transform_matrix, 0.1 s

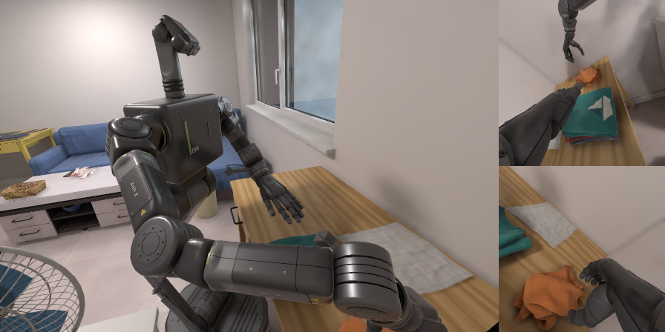R 635 -296 925, 0 0 -100, 74 68 0, 62, tips 15 8 124, 21 85 125, 4 85 125, -12 86 122, -27 88 110. L 330 -20 915, 15 -9 -98, -83 53 -17, 28, tips 56 -104 74, 26 -140 101, 4 -153 102, -17 -145 97, -40 -123 85. Base. Camera 540 -607 1362, -40 83 -39, 91 41 -7
right matrix: -0.675 0.738 -0.004 0.635 0.738 0.675 0.002 -0.296 0.004 -0.001 -1.000 0.925; gripper: 0.062; thumb: 0.015 0.008 0.124; index: 0.021 0.085 0.125; middle: 0.004 0.085 0.125; ring: -0.012 0.086 0.122; little: -0.027 0.088 0.110
left matrix: -0.534 -0.832 0.149 0.330 -0.845 0.527 -0.091 -0.020 -0.003 -0.174 -0.985 0.915; gripper: 0.028; thumb: 0.056 -0.104 0.074; index: 0.026 -0.140 0.101; middle: 0.004 -0.153 0.102; ring: -0.017 -0.145 0.097; little: -0.040 -0.123 0.085
base: 0.000 0.000 0.000

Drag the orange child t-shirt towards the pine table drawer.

right matrix: -0.601 0.799 -0.005 0.654 0.799 0.601 0.004 -0.306 0.006 -0.002 -1.000 0.920; ring: -0.013 0.086 0.122; little: -0.028 0.090 0.109
left matrix: -0.534 -0.832 0.149 0.329 -0.845 0.527 -0.091 -0.020 -0.003 -0.175 -0.985 0.915; index: 0.027 -0.142 0.098; little: -0.041 -0.125 0.084
